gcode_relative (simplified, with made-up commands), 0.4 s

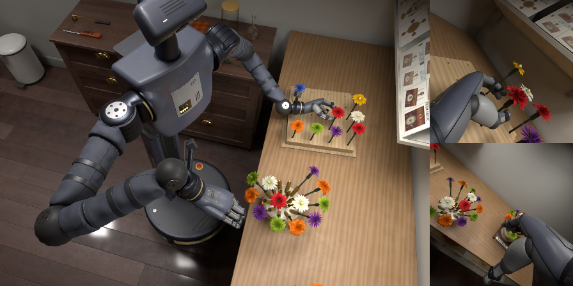R 442 -220 1240, 0 -1 -100, 87 49 0, 96, tips 15 -12 123, 21 106 124, 4 106 125, -13 107 122, -28 104 102. L 463 532 930, 99 5 -14, 5 -100 0, 28, tips 14 -26 124, 23 -68 125, 7 -68 125, -10 -40 66, -21 -39 59. Base. Camera 650 -461 2076, -36 40 -84, 75 66 -1

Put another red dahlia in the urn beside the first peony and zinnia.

T2 G91 G1 X7.5 Y0.5 Z3.7 A0.0 B0.0 C0.0 S27.5
